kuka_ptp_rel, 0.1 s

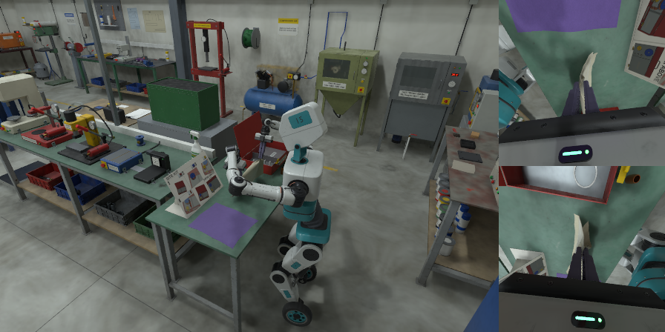R joints 102 83 -80 107 -66 98 -48, 385 -357 202, 8 33 -94, -98 21 0, 4. L joints 102 18 -84 86 -69 83 -32, 448 -37 200, -6 -34 -94, 98 -20 1, 11. Torso joints 317. Base. Camera -59 1495 1219, 24 -83 -50, -96 -27 0

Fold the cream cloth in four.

R: PTP_REL {A1 0.67, A2 2.11, A3 0.94, A4 3.12, A5 1.29, A6 0.72, A7 1.55}
R: GRIP(6.3)
L: PTP_REL {A1 1.02, A2 1.58, A3 -0.03, A4 3.97, A5 0.77, A6 -0.73, A7 2.42}
L: GRIP(5.7)
